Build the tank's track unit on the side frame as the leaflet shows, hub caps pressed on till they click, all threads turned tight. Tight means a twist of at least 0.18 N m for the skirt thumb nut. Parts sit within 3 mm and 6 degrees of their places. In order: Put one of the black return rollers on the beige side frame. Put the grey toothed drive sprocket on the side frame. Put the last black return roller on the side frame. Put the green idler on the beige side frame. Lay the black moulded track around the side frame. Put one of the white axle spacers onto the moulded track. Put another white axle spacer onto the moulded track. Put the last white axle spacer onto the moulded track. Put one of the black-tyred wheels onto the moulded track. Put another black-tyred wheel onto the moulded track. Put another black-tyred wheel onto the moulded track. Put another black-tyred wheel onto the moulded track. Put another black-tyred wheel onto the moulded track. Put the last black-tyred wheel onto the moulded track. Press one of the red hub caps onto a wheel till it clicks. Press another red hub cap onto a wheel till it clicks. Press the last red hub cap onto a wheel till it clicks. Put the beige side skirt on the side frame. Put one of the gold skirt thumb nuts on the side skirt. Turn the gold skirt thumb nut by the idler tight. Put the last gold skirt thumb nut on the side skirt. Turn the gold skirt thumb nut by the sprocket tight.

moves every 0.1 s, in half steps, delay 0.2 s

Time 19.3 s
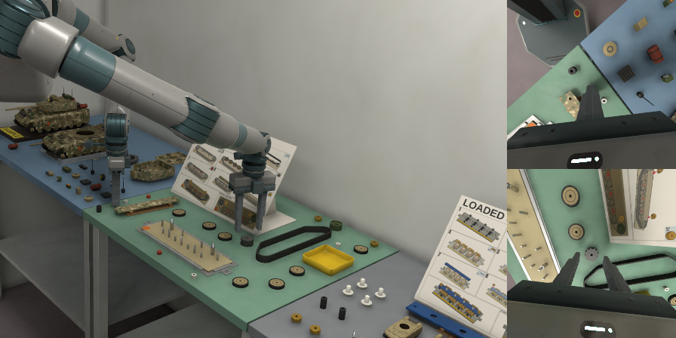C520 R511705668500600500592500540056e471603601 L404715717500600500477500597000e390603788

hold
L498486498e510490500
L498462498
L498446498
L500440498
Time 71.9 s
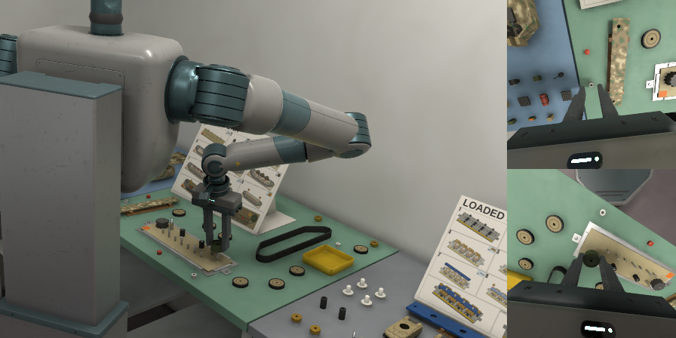C520 R491703636507598516411499545039e565610615 L410704726500600500569500427030e342606684

R502510498
R500514498
R500516498
R500512498
hold
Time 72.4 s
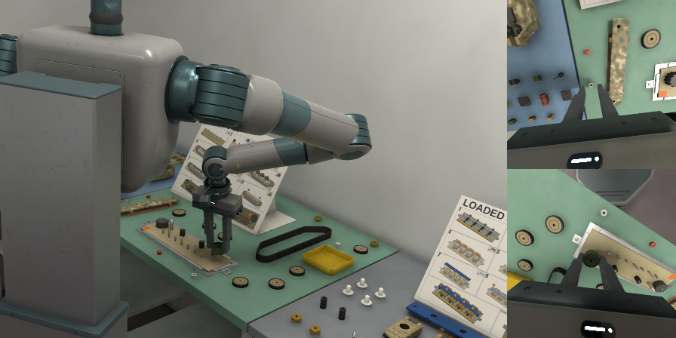C520 R491705635507599516411500545039e565612615 L410704726500600500569500427030e342606684

hold
hold
R500508496
R500516496
R500522496
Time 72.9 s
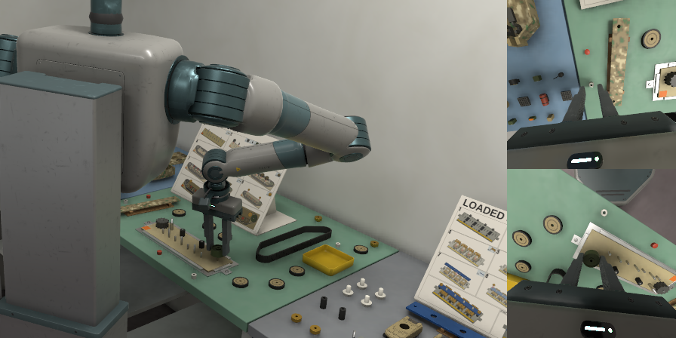C520 R491707636507598516411499545039e565612614 L410705726500600500569500427030e342606684

R500522496
R500518496
R500512496500500500510
R500506496500500500507
hold
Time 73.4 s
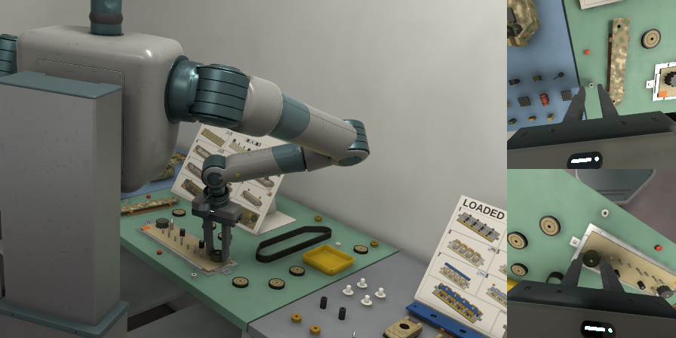C520 R491711635507598516411499545043e565615614 L410705726500600500569500427030e342606684

hold
R500494500
R500470500
R502440500500500500540
R510420503498502500540
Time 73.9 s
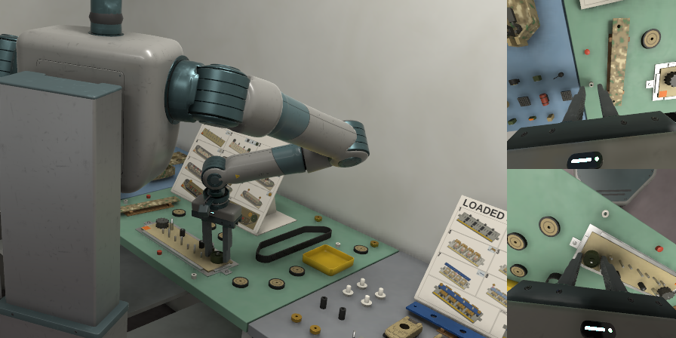C520 R491710635507598516411499545046e565615614 L410705726500600500569500427030e342606684

R525418513496506500529
R554436529494512502500
R580460544492518504500
R603484557490524506500
R613500562488526509500
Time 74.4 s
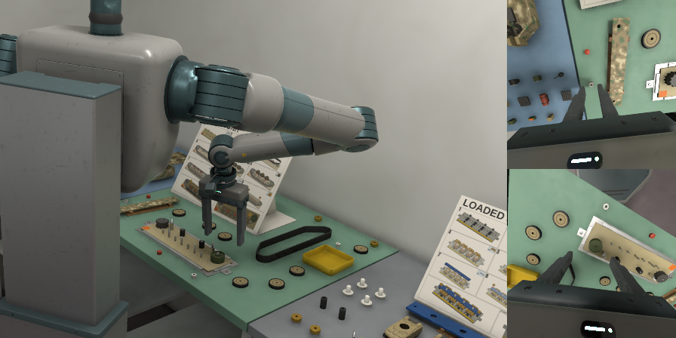C520 R498696640507599513413500550092e571603611 L410705726500600500569500427030e342606684

R617508566488528509500
R617512566490528508500
R616512568492526508500e521476473
R614510568492524508500
R608508569494520506500
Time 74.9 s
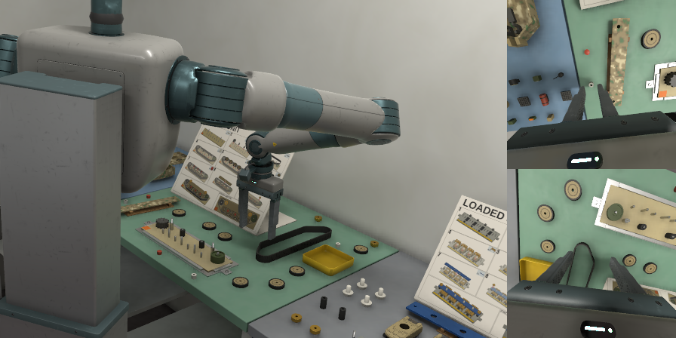C520 R522698654502600503425500566092e580596601 L410704726500600500569500427030e342606684

R596504569496514502500
R579502562
R561502551
R538508532
R519514515
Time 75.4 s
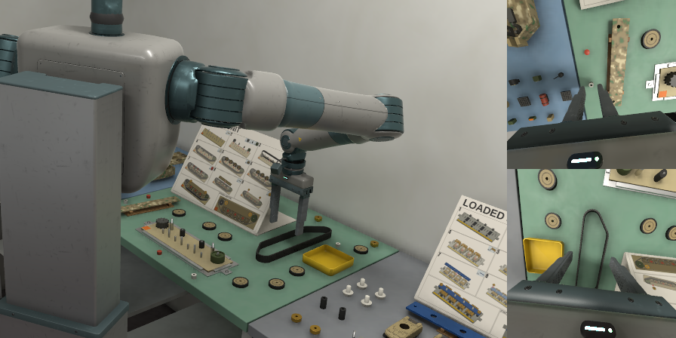C520 R541700668500600499431500573092e580594602 L410704726500600500569500427030e342606684

R506516504
R502512500
hold
R498502498
hold
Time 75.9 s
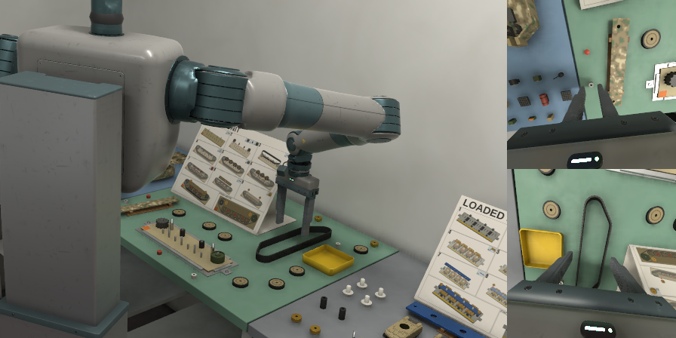C520 R544702670500600500431500573092e579596603 L410704726500600500569500427030e342606684

hold
hold
R496514500
R496530502
R496544502
R498546500
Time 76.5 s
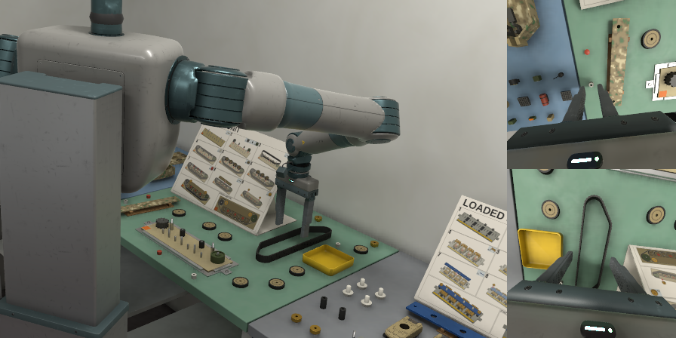C520 R543705670500600500431500573092e578597603 L410704726500600500569500427030e342606684

R498544500
R498536498
R498524498
hold
hold
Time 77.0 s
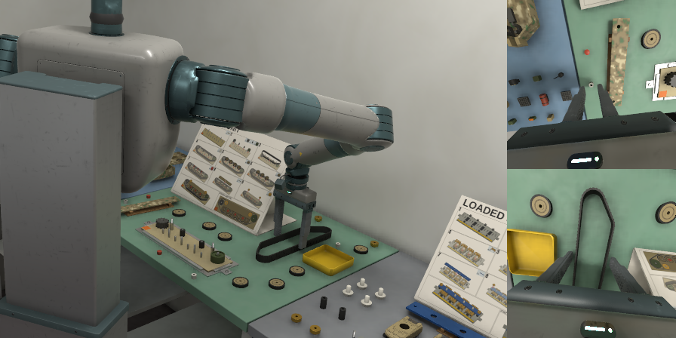C520 R543713671500600500431500573092e576602605 L410704726500600500569500427030e342606684

R498498498500500500460
R498498498500500500460
R498498498500500500460
R500498498500500500490
R500496498500500500490
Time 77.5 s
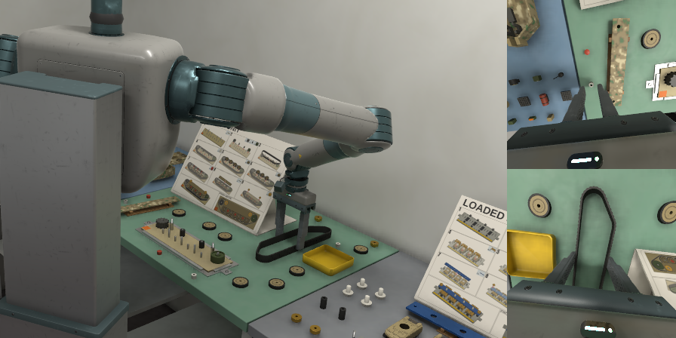C520 R543714670500600500431500573076e576603605 L410704726500600500569500427030e342606684

R500496498500500500490
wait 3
R498498498
hold
hold
R498470498
R500442498
R498416496e517454489
R495412486e519452485
R482426461e523458475
R471448435e526470463
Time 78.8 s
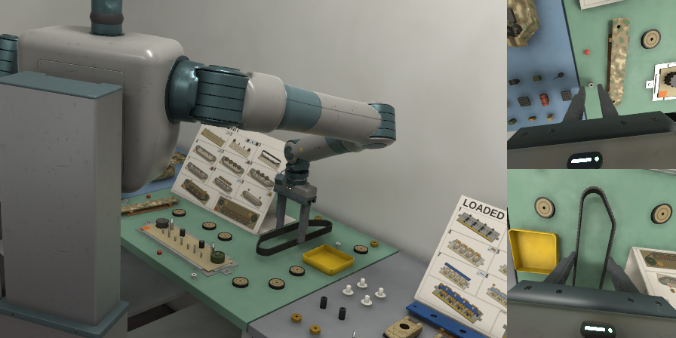C520 R543705670500600500431500573076e579596603 L410704726500600500569500427030e342606684

R462472412e526484457
R455486402500500502500e522494457
R453494398
R451498396
R445498401498494500500
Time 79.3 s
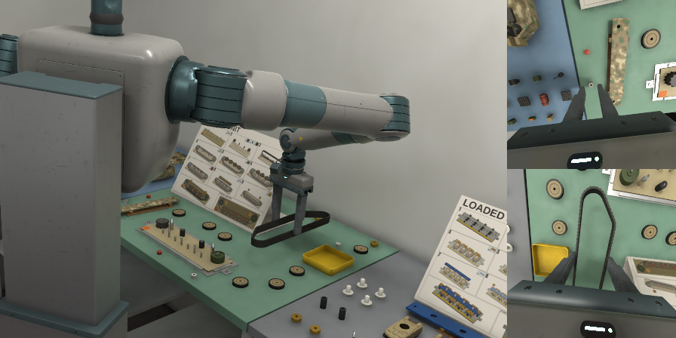C520 R537697656500600501431500573076e584592594 L410704726500600500569500427030e342606684

R435496411498486500500
R417492444498462500500
R399490481500440500500e469504568
R384488512500422500500
R381486528500414500500
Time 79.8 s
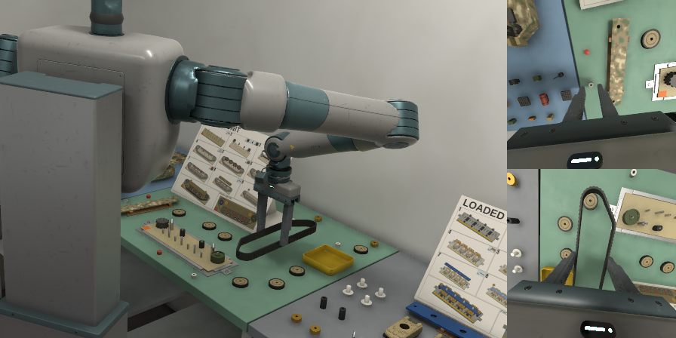C520 R523696639500600500423500563076e584594593 L411704725500600500569500427030e342606684

R380484536500410500500
R380486536500410500500
R382486536500410500500
R382486538500412500500e407484613
R382484538500412502500
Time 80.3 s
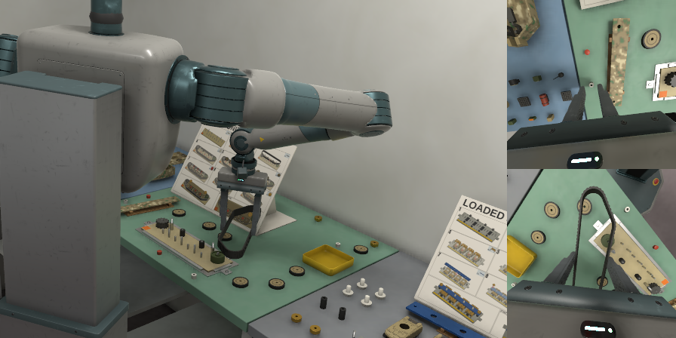C520 R499694645500600500400500506076e569594617 L410705726500600500569500427030e342606684

R384486538500412502500
R392492535502418500500
R405502529502428500500
R433520519502450500500
R460536510500470502500
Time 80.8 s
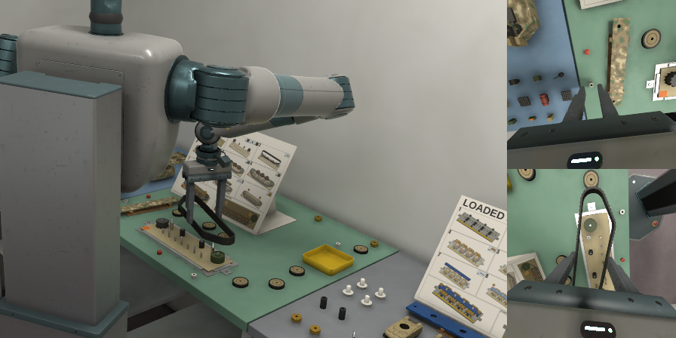C520 R475692653500600500416500446076e549591636 L410705726500600500569500427030e342606684

R484542503500486502500
R496536500
R500524498
R500516498
hold
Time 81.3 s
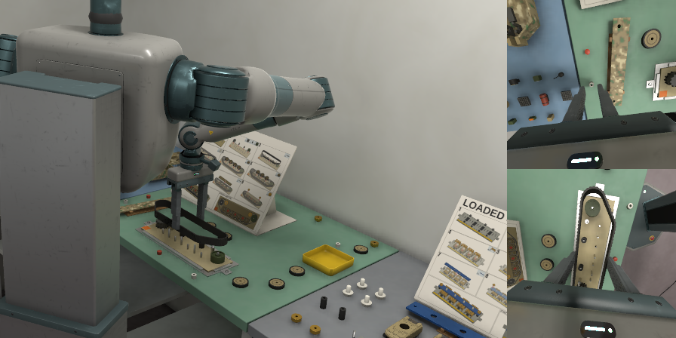C520 R468699655500600500427499431076e543596639 L410705726500600500569500427030e342606684

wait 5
R502498498
hold
hold
hold
hold
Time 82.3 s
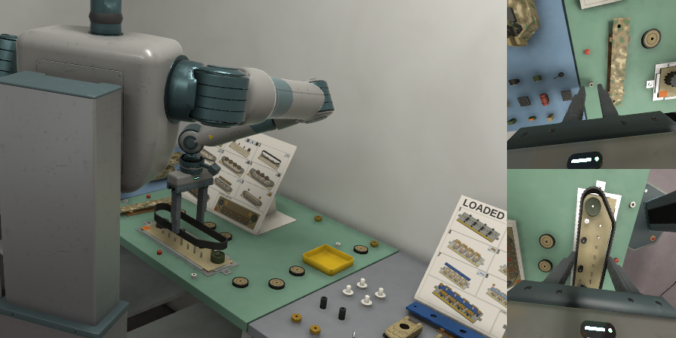C520 R468700655500600500427500431076e543597639 L410705726500600500569500427030e342606684

hold
R504508496502500502500 L500514498
R504516494504500502500 L500530498
R504522494506500504500 L500542498
R504522496 L502544498
R502520498 L500540498e520520499
R502516498 L500536496
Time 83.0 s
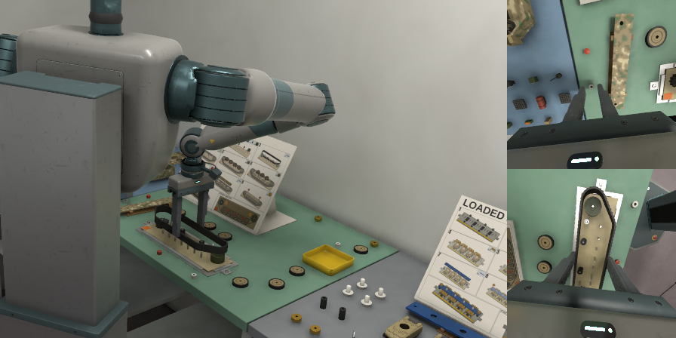C520 R469704654498600502427500431076e545599638 L410711726500600500569500427030e344610683

R500512500 L500522498
R498508500
R498510500 L500502498
R498512500 L500498498500500500470
R500514498
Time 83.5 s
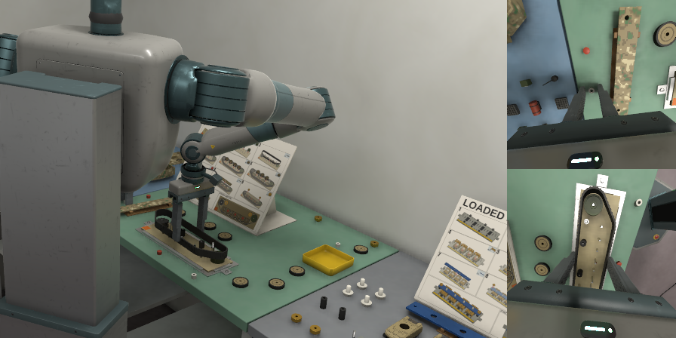C520 R468707655498600503427500431076e544601637 L410716726500600500569500427030e345612683

R500516498498500498500
R500516496496500496500
R500516496
R500512498498500496500
R502508498
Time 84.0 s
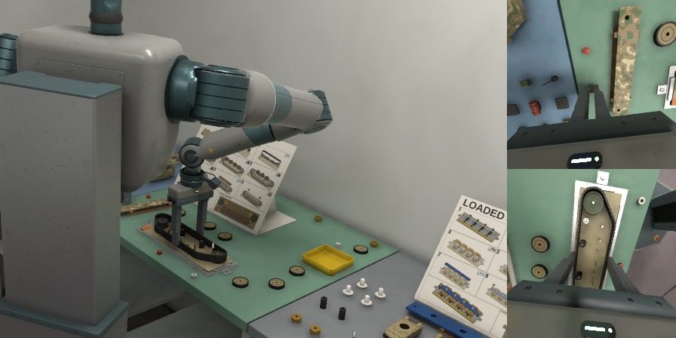C520 R468710655499600501427500431076e542604638 L410716726500600500569500427012e346612683

hold
R502500498
hold
hold
R500498498500500500510
R500498498500500500507
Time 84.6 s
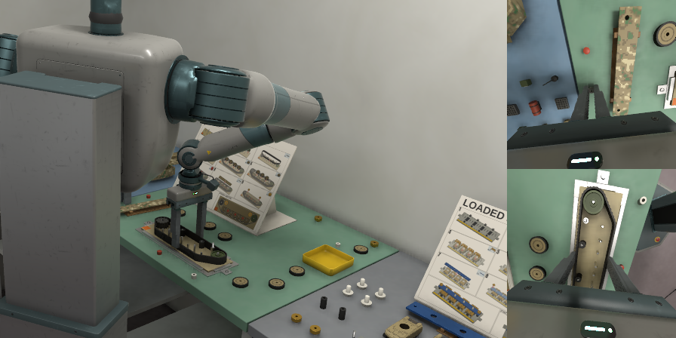C520 R468712655500600500427500431076e541604638 L410716726500600500569500427012e346612683

hold
hold
R502482498 L500482496
R502454498 L500456496
R506426498 L502428496
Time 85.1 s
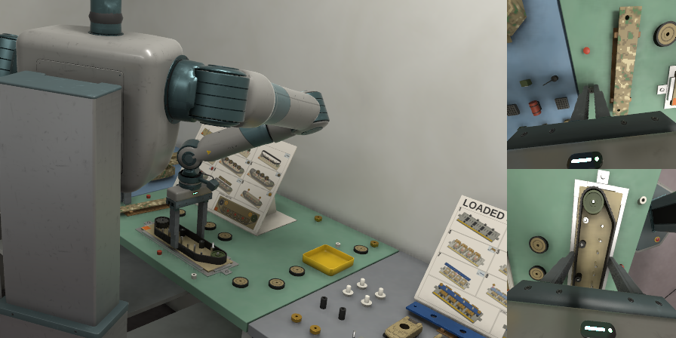C520 R468711655500600500427500431083e541604638 L410715726500600500569500427012e345612683

R510410498500504500500 L506412494
R530412503500514500460 L517418479
R562424507500528500460e557438473 L538438456
R597448513498542500464 L557460429
R623470518500552502500 L572474408
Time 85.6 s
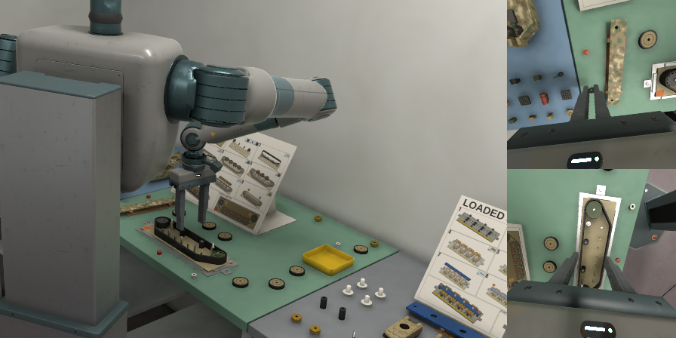C520 R473695656501600500423501437042e548593637 L412701723500600500569500427012e342604684

R637488521500560502500 L577482394
R643496521500562500500 L579486388e543506510
R643498521500564500500 L576486384
R643498521500564500500 L576486384
R643498521500564500500 L576486384
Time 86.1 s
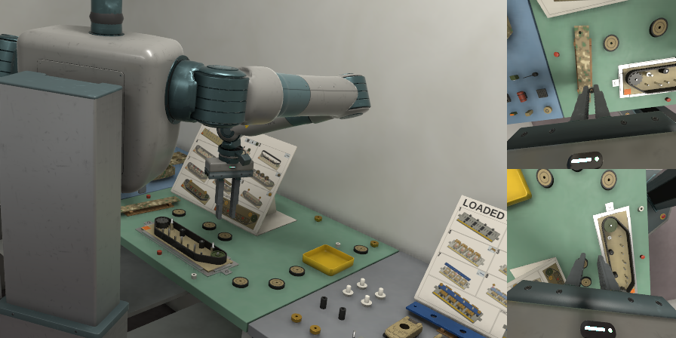C520 R500692660500600500404500473030e567588621 L428697703500600501569501427012e348605686

R645498523500564498500 L578486384
R645498523500564498500e543494438 L578486384
R645500523500564498500e535492446 L576486384
R643498523500564500500 L569494394
R643498521500564500500 L558510409
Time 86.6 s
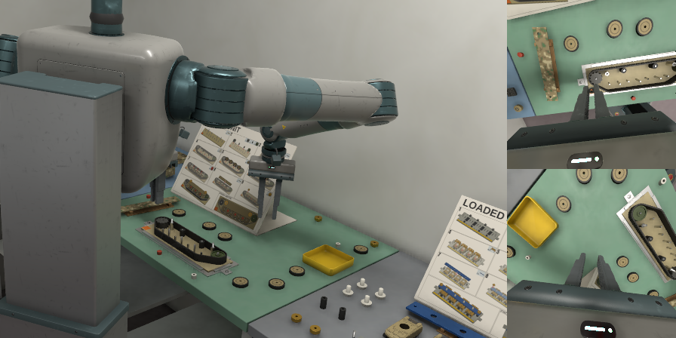C520 R530692666500600500402500520030e578586606 L445694679500600500569501427012e362608687

R643498523500564498500 L541528434
R641498523500564498500 L524544459
R641498523502564498500 L511548479
R637498521502562498500 L504542492
R623508520502556498500e498510500 L498532496e506516494
